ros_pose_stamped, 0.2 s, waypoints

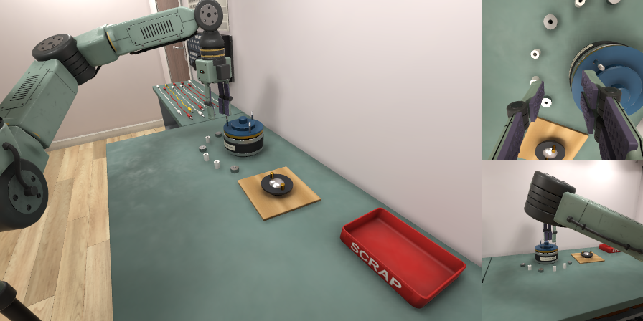R 733 66 155, -1 0 -100, 100 3 -1, 42. Base. Camera 319 -465 403, 58 61 -54, 71 -70 -4
pose: {position: {x: 0.7328, y: 0.0660, z: 0.1545}, orientation: {x: -0.696, y: -0.718, z: 0.004, w: 0.001}}
gripper: {position: 0.0421}
base: {forward: 0.0000, left: 0.0000, turn_left: 0.000}

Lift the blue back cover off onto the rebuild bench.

pose: {position: {x: 0.7812, y: 0.0530, z: 0.1605}, orientation: {x: -0.696, y: -0.718, z: 0.001, w: 0.001}}
base: {forward: 0.0000, left: 0.0001, turn_left: 0.000}
